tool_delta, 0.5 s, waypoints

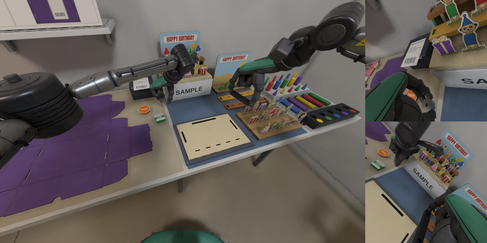R 193 233 341, 0 100 0, -49 0 87, 48, tips 15 4 124, 15 89 125, 6 45 63, -10 43 56, -22 42 51. L -77 329 450, 0 100 -1, 82 -1 -57, 19, tips 16 -29 124, 23 -62 126, 6 -64 125, -9 -41 57, -21 -40 52. Base. Head 0 32. Camera 387, 0 72 69, 100 0 0

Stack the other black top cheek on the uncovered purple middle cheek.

R501500500500500500485t500522499i502477499m500500500r500499500l500500500 L449499447500501541485t500485496i499507498m500508497r499497498l500499499 B500500500 E501500
